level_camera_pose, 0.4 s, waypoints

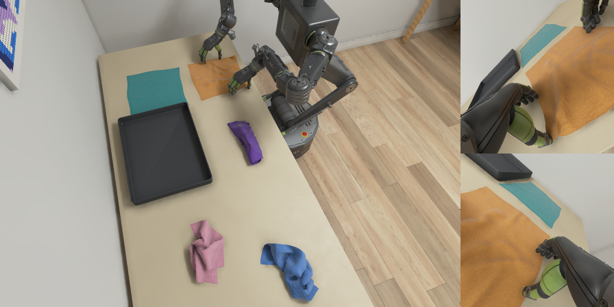R -95 1040 1247, 0 100 -5, -93 -2 -37, 76, tips 15 1 125, 21 92 125, 4 93 125, -13 93 122, -27 94 107. L 54 1038 1028, -5 100 -6, 96 7 27, 80, tips 15 1 124, 21 -94 126, 4 -94 125, -13 -95 122, -28 -94 107. Base. Camera 1835, 0 85 52, 100 0 0
R476760562500600495407498463076t500500500i500500500m500500500r500500500l500500500 L513760507495600494596507527080t500500500i500500500m500500500r500500500l500500500 B500500500

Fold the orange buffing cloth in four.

R476761562500600495407498463075t501501500i499500500 L515760506495600494596507526081t500501500m500501500r500501500l500499500
